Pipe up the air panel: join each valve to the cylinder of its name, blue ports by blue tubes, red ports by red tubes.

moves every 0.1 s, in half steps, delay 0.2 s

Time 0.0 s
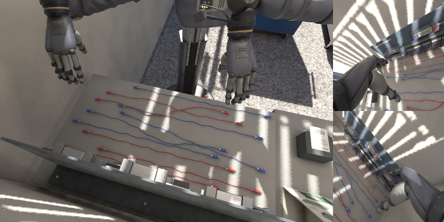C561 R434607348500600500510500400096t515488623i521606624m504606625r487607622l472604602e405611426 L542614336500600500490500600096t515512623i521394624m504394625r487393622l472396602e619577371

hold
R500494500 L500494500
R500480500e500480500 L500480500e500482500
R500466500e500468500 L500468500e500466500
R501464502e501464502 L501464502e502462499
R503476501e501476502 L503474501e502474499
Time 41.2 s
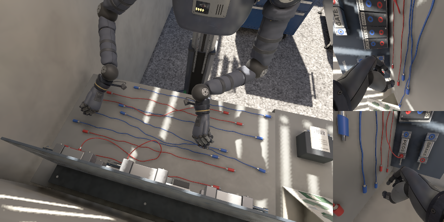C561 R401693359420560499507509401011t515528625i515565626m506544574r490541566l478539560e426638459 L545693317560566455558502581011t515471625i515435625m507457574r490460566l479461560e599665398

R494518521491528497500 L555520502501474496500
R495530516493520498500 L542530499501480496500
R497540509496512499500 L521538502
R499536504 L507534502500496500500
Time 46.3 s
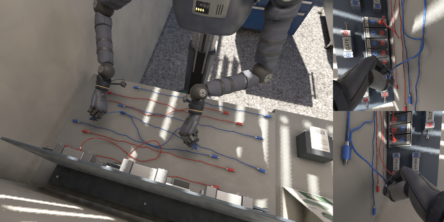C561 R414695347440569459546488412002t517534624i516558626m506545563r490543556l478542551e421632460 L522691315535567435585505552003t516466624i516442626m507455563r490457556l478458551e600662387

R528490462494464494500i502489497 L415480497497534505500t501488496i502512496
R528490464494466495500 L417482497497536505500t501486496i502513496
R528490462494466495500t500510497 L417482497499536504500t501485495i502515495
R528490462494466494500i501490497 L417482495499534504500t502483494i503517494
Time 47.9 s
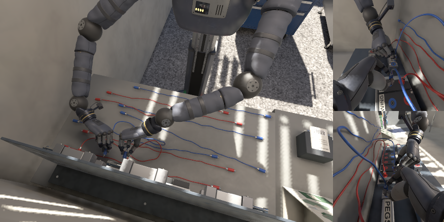C561 R433693308504563423593470481002t515534625i516558626m506545564r490543556l478542551e419630415 L456684301469566432595516472002t516466624i516443626m507455563r490457556l478458551e567632350

Lt500492498i501507498
hold
Lr500500501
Lt501491497i501508497
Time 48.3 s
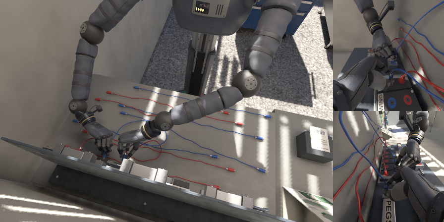C561 R433693307504563423593470481002t515534625i516558626m506545564r490543556l478542551e420631414 L456684301468566432594516471003t515466625i516442626m507455563r490457556l478458551e566631349

R500500500
hold
R500498500t502511496i501488496r500499501l500499501 Lt501490497i502510497m500500501l500500501
R499494496496502501500t502515495i502484494 L499496498496502501500t501486495i502514495
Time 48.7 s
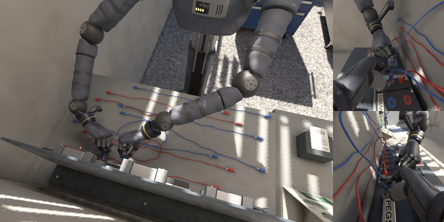C561 R433694307504563423593470480002t515534625i516558626m506545564r490543556l478542551e420631414 L456684301468566432595516471002t515466624i516442626m507455563r490457557l478458551e566631349

R498492492492504502500t502516495m500500499r499500500 L500494494492504500500t501485495i502515495m499500500
R499494490l501501499 L499496490m500500499r500500499l500500499
R499498490 L498498488498502501500
R496500489 L499500490
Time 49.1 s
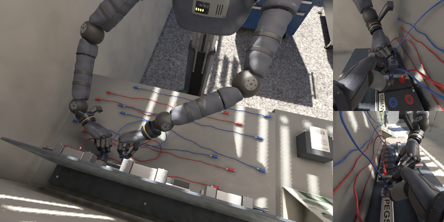C561 R432692305502561420593470480002t515535625i516558626m506545563r490543557l478541552e420631414 L456683299467563430594515469002t515465624i516442626m506455563r490457557l478458551e566631349

R497500490 L500500487500502500500
R497500490 L501502489500500500500
R495500491t502519493i503482493r500500499 L501502491500498500500t502484494i503516494
R494500489t503522491i504479491 L501504489502496499500t502481493i504519493
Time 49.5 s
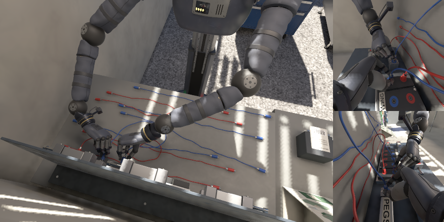C561 R432692304502561420593470480002t516535625i516558626m506545563r489543556l478542551e421631412 L455683298466563430594515468002t515465624i516442626m507455563r490457556l478458551e564628348

R494502487t503525490i505476490 L502504487502496499500t502478492i504522491
R493502485t503527488i505473487 L502504485500496500500t502476490i503525489
R492502482t503530486i506470485 L500504481500496500500t502473488i502528486
R492502480502500499500t503531486i507469484 L502504479t504470486i505530484
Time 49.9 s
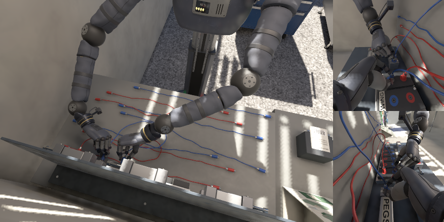C561 R432692304503561421593470480001t517536624i516558626m506545563r490543556l478542551e422631411 L456683297467564430594516470001t515465624i517442626m507455563r490457556l478458551e564629348

R491502478t502530486i506468484 L503506476
Li505530485
L503506476
hold
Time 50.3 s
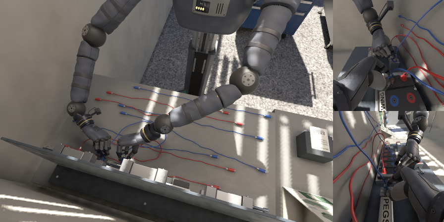C561 R432692303504561421593470481000t517536624i516558626m506545563r490543556l478542551e422631409 L455683297467564430594516470000t516464624i516443626m507455563r490457556l478458551e563628348

hold
hold
R496502493t500516495i503483494 L501504491t501485495i502516494
R499500503500500500500t499500500i500499500 L501502502500500500500t500501500i500501500
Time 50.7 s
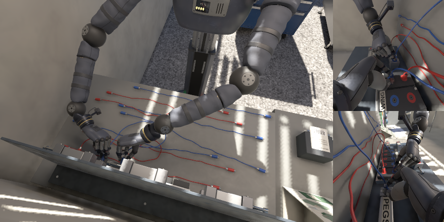C561 R432692303504561421593470481000t518536624i516558626m506545563r490543556l478542551e422631409 L455683297467564430594516470000t517464624i517443626m507455563r490457556l478458551e563628348

R499500504t500499500i500501500 L501502502t500501500i500499500
R501500502t500498499i499502499 Lt500502500i500497500
Rt500497499i499503499 Lt501502500i500496500
R499500503t500494500i499507499m500500502r500499502l500499501 L499498504t500505500i499494500m500500502r500501502l500501501
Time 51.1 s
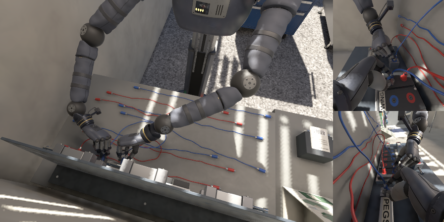C561 R432692303504562421593470481004t517534624i516560626m506545563r490543556l478542551e421631411 L456683297467564430594516471004t516467624i516440626m507455563r490457556l478458551e564629349

R500502506500504500500t499495501i500505500m500497504r501497503l501497503 L497502511500498500500t499504500i499496499m500503504r500503503l501502505
R502506512500506500500t499498501m500500505r500498506l500499504 L500508515500494500500m500501507r500502506l501501504
R505506517500506500500t499500500m500500504r500499504l500499503 L502508518499492498500m499500504r500501504l501502504
R507508517501506502500t499501500i500499500m500500503r500500503l500499505 L505508517499492498500m499500503r500500503l501501504
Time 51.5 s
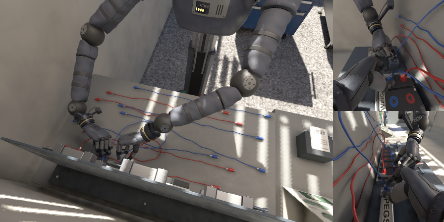C561 R432693305502561421593470479011t516528625i515566626m507543567r490540559l479540553e420631413 L455684299469564430595516472010t516471624i515435625m507457567r490460559l478460554e565632351

Rm500501504r500500502 L504504511m500500502r500500502l500501504
Rt499500500r500500502l501500504 Lm500500502r500500502
R500500500m500501503r500500502l501500502 L500500500m500500502r500500502
R500500500r500500502 Lm500500502r500500502
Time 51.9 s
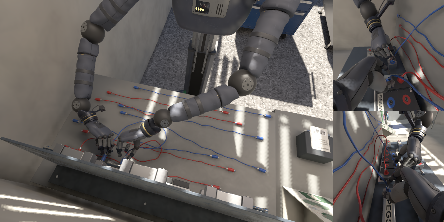C561 R433694307499562421593471476011t516529625i516565626m507544571r490540563l478539558e420632416 L456684301472564428596515476011t515471624i515435625m506457570r490460563l478461559e565636354

Rm500500502r500500502 Lm500500502r500500502
Rm500499501 Lm500500502
Rm500499501r500500501 Lm500499502
hold
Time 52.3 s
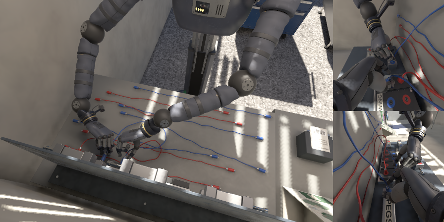C561 R433694307499562421593470476011t515529625i516565626m507544573r490540565l479539560e420631416 L456685301472564428596515476011t515471624i515435625m506457573r490460566l478461559e565637354

Rt500505500i500495500 Lt500496500i500503500
R504500499i500494500 L503498497i500504500
R506498498498502501500t500505500i500494500 L505498496t499496500e507492489
R506498498t500505500i501494500 L505498496t499496500i500504500
Rt500505500i501494500 Lt500496500i501504500
